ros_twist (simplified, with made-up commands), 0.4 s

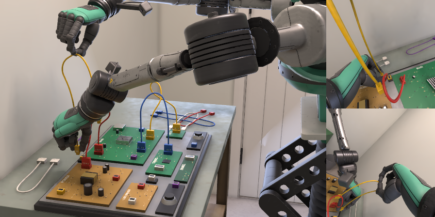R 578 205 282, 24 43 -87, 15 87 47, 0, tips 19 40 107, 22 52 109, 6 45 63, -10 43 56, -22 42 51. L 569 213 70, 4 -37 -93, -100 -9 -1, 0, tips 15 -37 125, 16 -59 126, 7 -43 71, -9 -40 63, -21 -39 57. Base. Camera 111 1153 514, 25 -91 -32, -97 -26 0

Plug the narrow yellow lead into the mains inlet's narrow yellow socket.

right_twist: {linear: {x: 0.000, y: -0.001, z: 0.001}, angular: {x: 0.00, y: 0.00, z: 0.00}}
right_gripper: {position: 0.000}
right_thumb: {thumb_x: 0.000, thumb_y: 0.000, thumb_z: 0.000}
right_index: {index_x: 0.000, index_y: 0.000, index_z: 0.000}
right_middle: {middle_x: 0.000, middle_y: 0.000, middle_z: 0.000}
right_ring: {ring_x: 0.000, ring_y: 0.000, ring_z: 0.000}
right_little: {little_x: 0.000, little_y: 0.000, little_z: 0.000}
left_twist: {linear: {x: 0.000, y: 0.000, z: 0.000}, angular: {x: 0.00, y: 0.00, z: 0.00}}
left_gripper: {position: 0.000}
left_thumb: {thumb_x: 0.000, thumb_y: 0.000, thumb_z: 0.000}
left_index: {index_x: 0.000, index_y: 0.000, index_z: 0.000}
left_middle: {middle_x: 0.000, middle_y: 0.000, middle_z: -0.007}
left_ring: {ring_x: 0.000, ring_y: 0.000, ring_z: -0.006}
left_little: {little_x: -0.001, little_y: -0.001, little_z: -0.006}
cmd_vel: {linear: {x: 0.000, y: 0.000}, angular: {z: 0.000}}
